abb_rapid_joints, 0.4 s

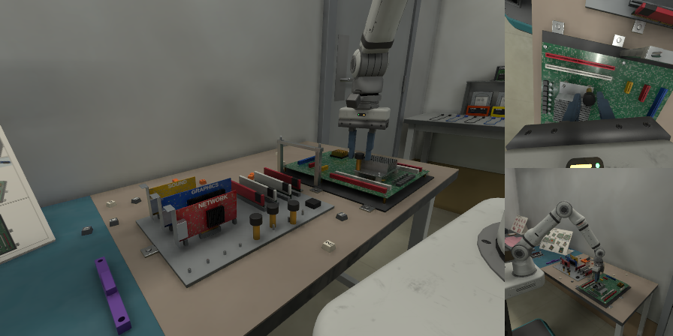R joints 36 39 106 0 35 -149, 485 -309 78, 0 0 -100, 92 39 0, 30. Torso joints 514. Base. Camera 83 274 268, 81 -50 -32, -54 -84 -3
MoveAbsJ [36.1,39.5,105.5,0.0,35.2,-149.1], vmax, fine, tool0;
g_MoveTo 29.7;
Set_torso [513.8];
Set_base [0.0,0.0,0.0];

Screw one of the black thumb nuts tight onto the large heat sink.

MoveAbsJ [36.1,39.5,105.4,0.4,35.4,-167.7], vmax, fine, tool0;
g_MoveTo 0.0;
Set_base [0.2,0.0,0.0];
